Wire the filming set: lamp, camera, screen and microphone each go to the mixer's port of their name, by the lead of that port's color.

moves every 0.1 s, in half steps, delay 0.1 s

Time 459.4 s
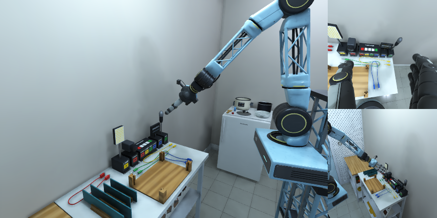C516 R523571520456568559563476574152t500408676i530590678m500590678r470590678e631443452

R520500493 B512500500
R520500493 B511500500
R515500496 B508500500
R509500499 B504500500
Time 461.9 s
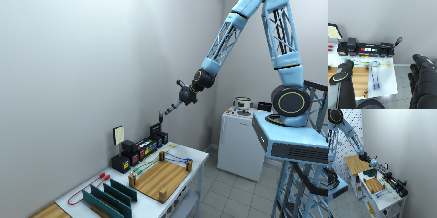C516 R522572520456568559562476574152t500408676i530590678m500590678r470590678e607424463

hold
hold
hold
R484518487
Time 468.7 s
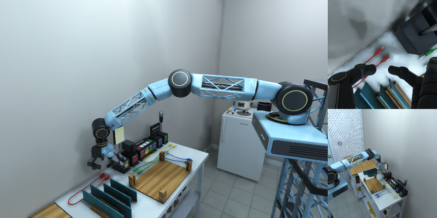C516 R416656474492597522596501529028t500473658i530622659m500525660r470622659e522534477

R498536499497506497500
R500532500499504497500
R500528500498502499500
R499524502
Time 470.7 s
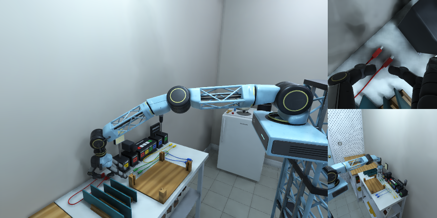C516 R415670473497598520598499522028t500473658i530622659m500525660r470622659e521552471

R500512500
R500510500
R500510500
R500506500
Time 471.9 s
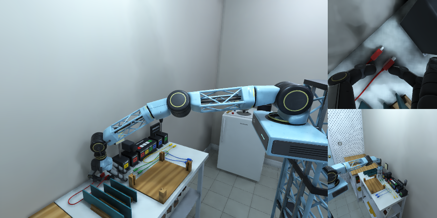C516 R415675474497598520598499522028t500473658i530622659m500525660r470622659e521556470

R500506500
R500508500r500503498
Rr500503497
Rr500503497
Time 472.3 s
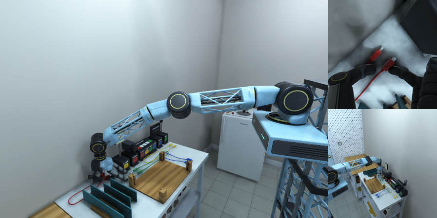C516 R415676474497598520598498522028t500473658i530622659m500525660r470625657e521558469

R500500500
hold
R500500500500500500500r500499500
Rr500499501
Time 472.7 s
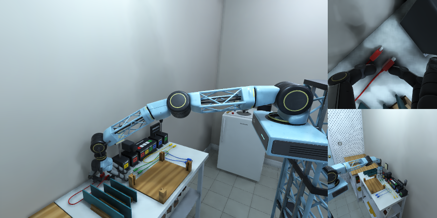C516 R415676474497598520598498522028t500473658i530622659m500524660r470626656e521557470

Rr500499501
hold
hold
R498500499t500503500i500502498m500497500
R498502499t500505500m500495500
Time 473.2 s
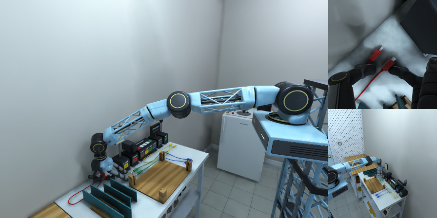C516 R415676474497598520598498522027t500473658i530622659m500524660r470625656e521558469

hold
Rt500504500m500495500
Rm500495500
R500502500501500503500t500503500
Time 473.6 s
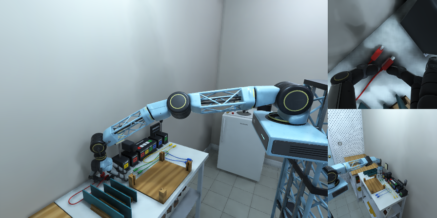C516 R415676473497598520598498522017t500478658i530621660m500518660r470626656e521558469

Rt500503500m500495500
Rt500503500m500495500
R500502500500500500500t500504500m500495500
Rt500504500m500495500
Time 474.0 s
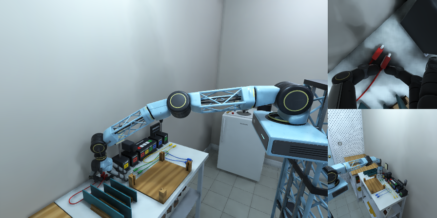C516 R415676473497598521598499522009t500481658i530621660m500513660r470626656e521557469

Rt500504500m500495500
Rt500499500m500499500
Rt500504498i500502498m500493496r500496504
Rt500508495i500498502m500486491r500493506
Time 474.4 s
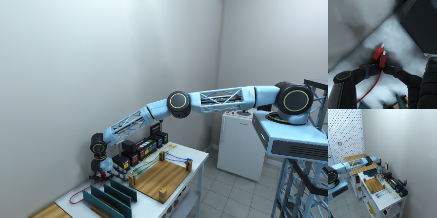C516 R415676473497598521598499522005t500483657i530621660m500511660r470626656e521557469

Rt500512494i500494505m500481488
Ri500492506m500483490r500493506
Ri500492506r500493506
Ri500493505r500493506
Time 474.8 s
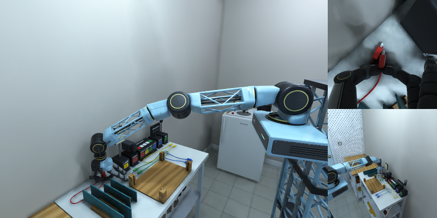C516 R415676473497598521598498522000t500485657i530613667m500508659r470624658e521558469

Rt500511494i500493504m500483490
Ri500494504r500493506
Ri500495503r500493506
Ri500494504r500492506
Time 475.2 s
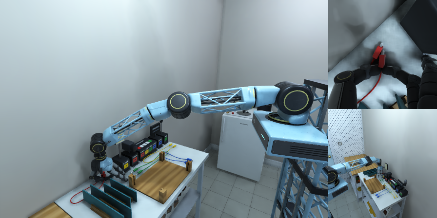C516 R415675473498598521598498522000t500485657i530608670m500508659r470623659e521558469

R497502501t500515491i500496502m500477484
R499494502t500520487m500470477r500492506
R498482499t500521486m500469476r500492506
R497464501i500496502r500492506
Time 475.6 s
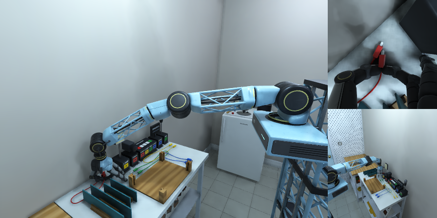C516 R415674473497598521598498522000t500486657i530604672m500508659r470617663e521556470

R500446500t500518488i500494503m500472479r500492505
R500422500t500515491i500492504m500476484r500492505
R502402501502500501500t500512493i500491504m500480488r500492505
R503382499508500501500t500510495m500484491r500492505
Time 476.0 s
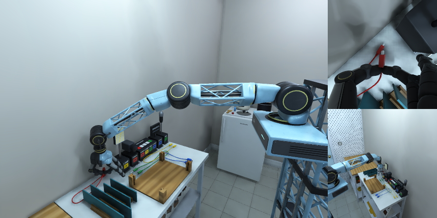C516 R415659473496598521598499522000t500486657i530596676m500508659r470607669e521541475

R502370496514500502500t500512493i500497501m500481488r500492505
R502362494518500503500t500514491m500478485r500492504
R502358494518500503500t500517489i500501499m500474482r500492504e512388477
R504356495520502504500t500519488m500472479r500494503
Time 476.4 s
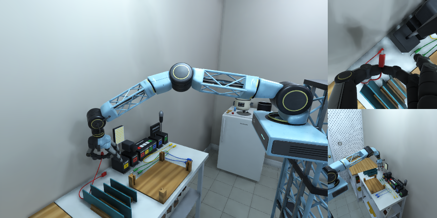C516 R416630473492594533597500522000t500486658i530593677m500508659r470598675e524517474

R504356495523502503500t500521486m500469476
R503360493523500503500t500521485m500468474
R502358496523500503500i500501500
R503358499522502505500m500468475
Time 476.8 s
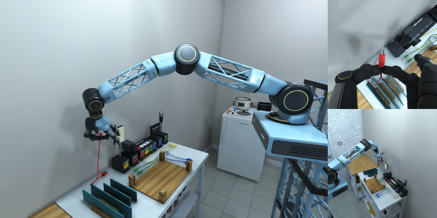C516 R416600473489588547598500522000t500486657i530594676m500508659r470595676e528497468

R503358499522502505500
R502360501520500504500
R503360503518500503500
R504358506516500503500
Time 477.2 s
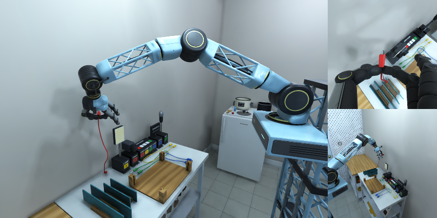C516 R416570473486580559598501522000t500486657i530595676m500508659r470595677e534483462

R506360507513498501500
R509366508508492501500
R521380511504486502500
R546410520504484502500e570410519
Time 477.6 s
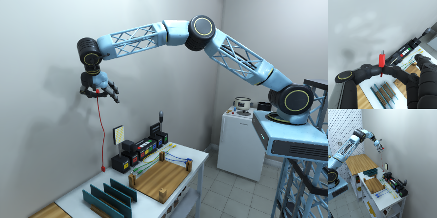C516 R418542475481576562596501528000t500486657i530595676m500508659r470594677e542469462

R568442525504482502500
R587474526504482502500t500519487i500499500m500470477r500499500
R595492528502484501500t500521486m500468475
R602500531503484499500
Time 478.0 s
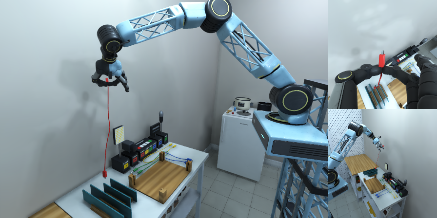C516 R435535480472574561592502540000t500486657i530593677m500508659r470593677e561449468

R608500533503482499500i500501500r500501500
R613500535500480500500
R617500537500480500500
R617502537503480499500
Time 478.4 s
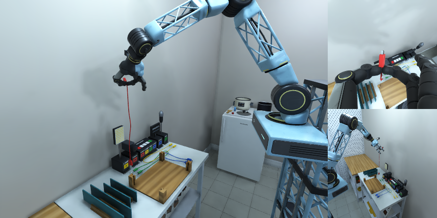C516 R458535488462572558585502553000t500486657i530595676m500508659r470595677e586433470

R616502534503480499500
R618502535503482499500
R619500538503484499500
R612506537501484498500
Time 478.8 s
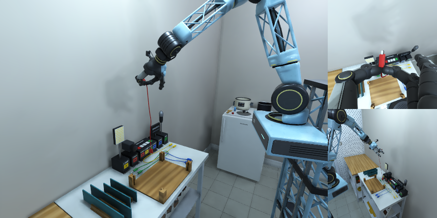C516 R483535496454570554576501564000t500486657i530595677m500508659r470595677e611422463

R598522531501486498500t500520487i500499500m500469477
R575544523501490498500t500521486m500468475
R544576514499496497500t500519487m500470477r500499500
R513600501495500496500t500516490i500496502m500474482r500496501
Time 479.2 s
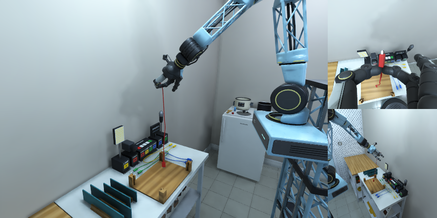C516 R499544501450570550571501570000t500486657i530593677m500508659r470594677e621419459

R487610484495502496500t500513492i500493503m500478486r500494502
R472606468495502496500t500510494i500495502m500483490
R461600449t500512493i500500499m500481488r500500501
R452594438497504497500t500512493i500503499m500482489r500502499
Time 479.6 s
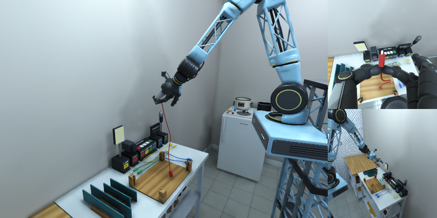C516 R494566495452573548572501570000t500486658i530588679m500508660r470590678e601426470

R450590435495510496500t500513492i500504498m500480487r500503499e386562538
R450588433493514495500t500511494i500503499m500483490
R449586432493518495500t500512493i500503499m500481488r500503499
R449584432493520495500
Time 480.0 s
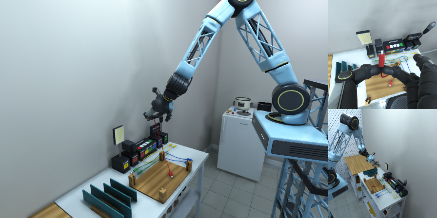C516 R484585481460577550578500562000t500486658i530593677m500508660r470593677e576440475

R458568445494514498500
R473546462496508498500t500514491m500478485r500501499
R490520483t500516489m500475482
R498506495t500514491i500498501m500479486r500499500
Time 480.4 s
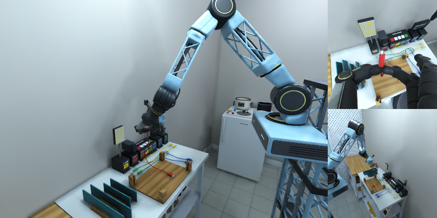C516 R478596472466579551583500556000t500486658i530594677m500508660r470594677e563450474

R498500499499498502500t500511493m500483489
Ri500499500
Ri500501499
hold
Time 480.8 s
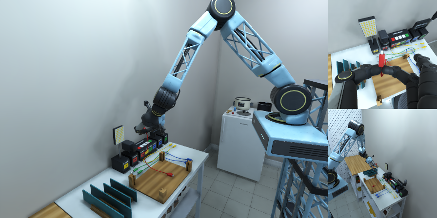C516 R478596472464579551582501557000t500486658i530592677m500508660r470593677e563450474

Rr500501500
R501504503501498498500
R499520513503486493500
R498538525504474486500
R496548531505466483500t500512493m500481488
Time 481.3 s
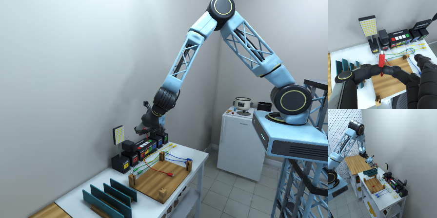C516 R477599473464579550578497562000t500486658i530594676m500508660r470594677e561452476

R497544532505464483500t500514491i500501500m500478485
R498540525505464483500t500516489m500475482
R499538523507464483500t500518488m500472480
R499538523506464485500t500520486m500470476
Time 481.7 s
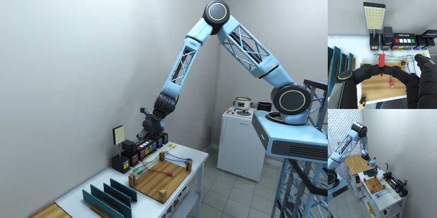C516 R477608479463582543559485580000t500486658i530595676m500508660r470594677e559456481

R499538522506464485500t500522484m500467473
R500536520506464485500
R502536516506464485500e493518525
R504536515506464487500
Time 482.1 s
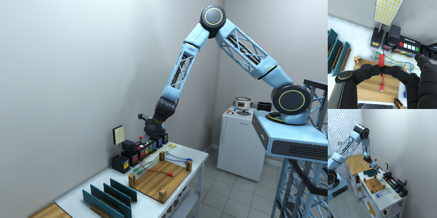C516 R476616483461584537533475591000t500486658i530595676m500507660r470594677e557460486

R507534514507464490500
R509534510507462490500
R510536507507462488500
R510536507507464488500
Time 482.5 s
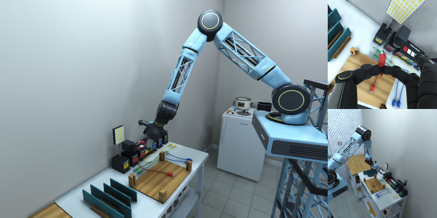C516 R478624486459586531505469595000t500486658i530595676m500507660r470594677e556463489

R511534505508464491500
R514534502508462492500
R518534499508462492500
R518532499508464492500
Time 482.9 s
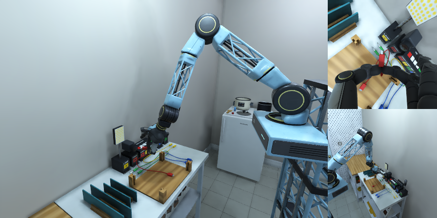C516 R480632486458587524477464590000t500486658i530595676m500507660r470594677e554467492

R517532496508464492500
R518532494508462492500
R518532493509462495500
R519532491509462495500e496524529
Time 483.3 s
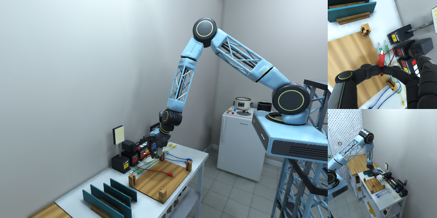C516 R484639485457588518451460578000t500486658i530595676m500507660r470594677e552471495

R519532491509462495500
R519532491508462497500
R521530487508462497500
R522530485508462497500
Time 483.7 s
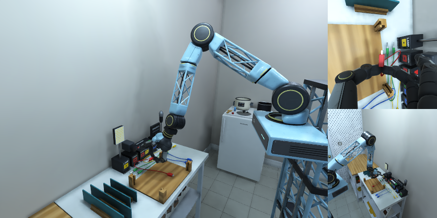C516 R488645483455589512431458558000t500486658i530595676m500507660r470594677e551476500

R522532483510462498500
R523532482509462499500
R524532480509462499500
R523532477508462501500
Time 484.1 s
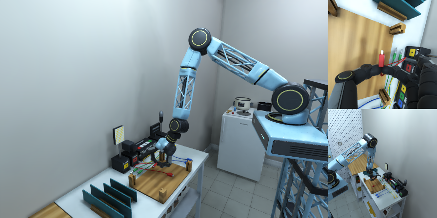C516 R492651479455589506418456537000t500486658i530595676m500507660r470594677e550480503

R521536472508462501500
R517542470510462502500
R512544468510466502500
R505540467506480501500
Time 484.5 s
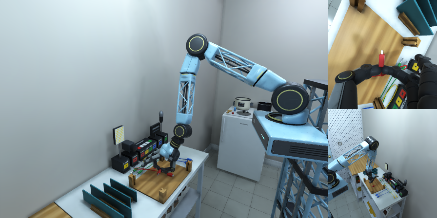C516 R497660473453588498412453506000t500486658i530595676m500507660r470594677e545489505

R502534470
R499524482t500521486i500499500m500469476
R501516494t500518488i500495502m500473480r500496501
R499510502t500515491i500492503m500477485r500494502
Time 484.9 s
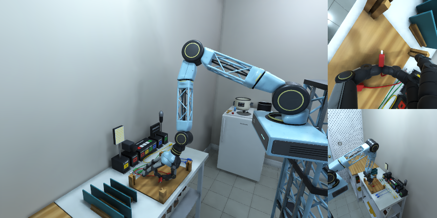C516 R497667468453588497412453500000t500486658i530594676m500507660r470594677e541495502

R499508502t500511493i500494502m500482489r500494502
Rt500511494i500499500m500483490r500499500e503508512
Ri500504499r500503499
hold
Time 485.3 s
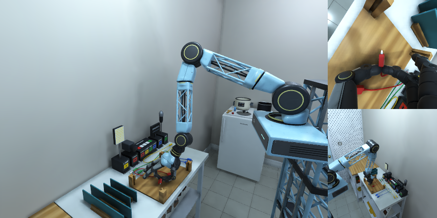C516 R497668468453588497412453500000t500485659i530589678m500507661r470589678e541496504

Rt500512493i500504499m500482489r500504499
R501500498500498500500
hold
hold
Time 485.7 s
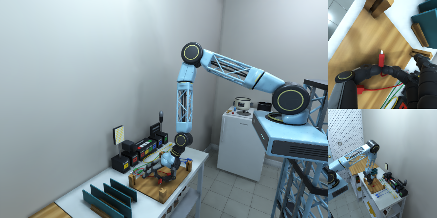C516 R497668468453588497412453499000t500485659i530593677m500507661r470594677e542496504

R500502500
R500506500
R500506500
R500504500
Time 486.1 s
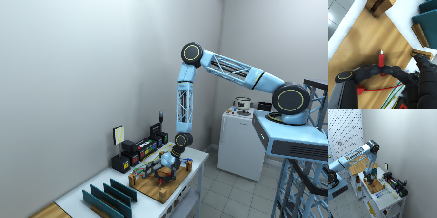C516 R497669468453588497412453499000t500485659i530593677m500507661r470594677e541497504

hold
hold
hold
Rt500510494i500504498m500485490r500504498
Rt500503496i500516492m500496495r500515492
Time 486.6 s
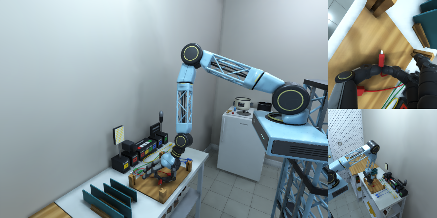C516 R497669468453588497412453499000t500485659i530594677m500507661r470594677e541498504

Rt500494499i500523486m500509498r500522487
Rt500491500m500513499r500522486
Rt500490501i500515489m500514501r500516489
Rt500494500i500512491m500508501r500511491
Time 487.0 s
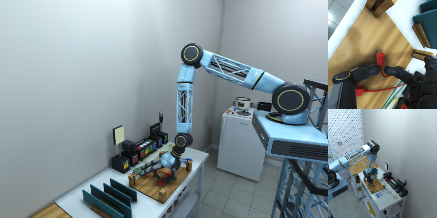C516 R497669468453588497412453499017t500479658i530617663m500519659r470619662e541498504

hold
hold
Rr500505496
Rt500497501r500505496
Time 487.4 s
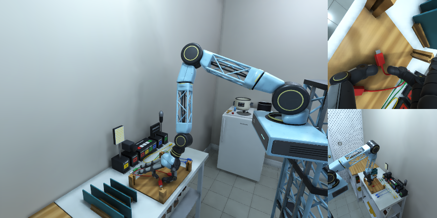C516 R497669468453588497412453499021t500477657i530625657m500522660r470621660e541497504

R503502499
R507500499t500497502r500501499
R511500500
R511500500t500497502
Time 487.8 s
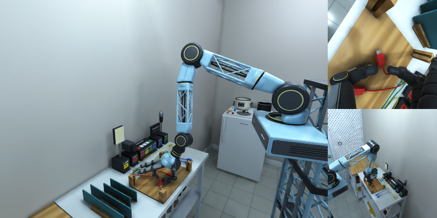C516 R498669468454588497411453499022t500477657i530625657m500522660r470624658e541497504

R508494501
R504482500
R497472501499500493500t500499500
R496466500497500477500t500501499
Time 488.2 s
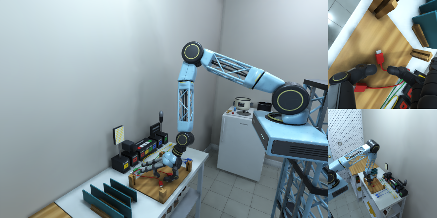C516 R499666468455589496411455500024t500475659i530625657m500522660r470623658e543493503

R491466501497500466500
R489468500497500462500
R488470497495500461500t500501500
R488468497496500463500
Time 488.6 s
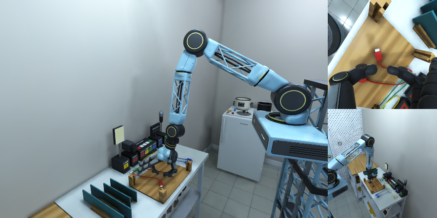C516 R498660468479597494402479500023t500475658i530625657m500522660r470623658e541480483

R489470500498500469500
R494480499499500482500
hold
R500500504501500498500
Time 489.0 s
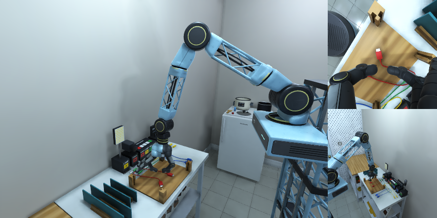C516 R497655468492599492400492501023t500476658i530625657m500522660r470623658e539476469

R499500502
hold
hold
hold
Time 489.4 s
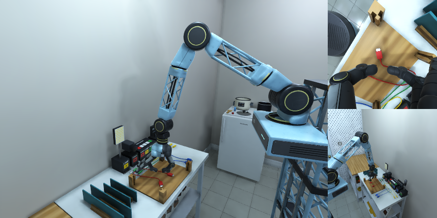C516 R497655468493599493400493501023t500476658i530625657m500522660r470623658e539477468

hold
R500500500
hold
hold
hold
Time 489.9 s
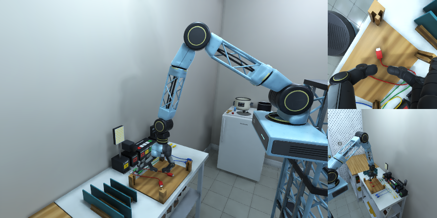C516 R497655468493599493400493501023t500476658i530625657m500522660r470623658e539477468

R501500503500502500500t500499500m500501500
R512502514499508497500
R522506525498516495500
R520506524497526492500
R511504515496532489500
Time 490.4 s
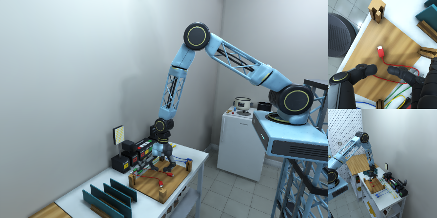C516 R500656472495600492401495509024t500475658i530625657m500523660r470623658e539477470

R508502508496536489500
R508502508497536488500
R508502508497536488500
R505502509498536488500
